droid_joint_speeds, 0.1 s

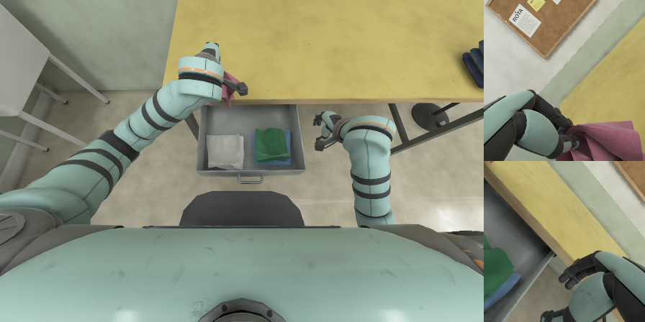R joints 3 23 -4 141 48 -112 57, 387 -249 853, 7 0 -100, 100 -1 7, 42, tips 13 12 104, 17 67 105, 3 67 105. L joints 50 25 -41 124 39 -127 102, 513 70 974, 42 3 -91, -91 -6 -42, 0, tips 13 -30 105, 18 -42 105, 4 -40 105. Torso joints 227. Base. Head 0 63. Camera 126 -1 1322, 32 0 -95, 0 -100 0

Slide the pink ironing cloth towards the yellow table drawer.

[0.00, 0.00, 0.00, 0.00, 0.00, 0.00, 0.00, 0.48, 0.000, 0.000, 0.000, 0.000, 0.000, 0.000, 0.000, 0.000, 0.000, 0.14, -0.14, 0.21, -0.40, -0.10, -0.15, 0.09, 1.00, 0.000, 0.000, 0.000, 0.000, 0.000, 0.000, 0.000, 0.000, 0.000, 0.000, 0.000, 0.000, 0.00, 0.00, 0.00]
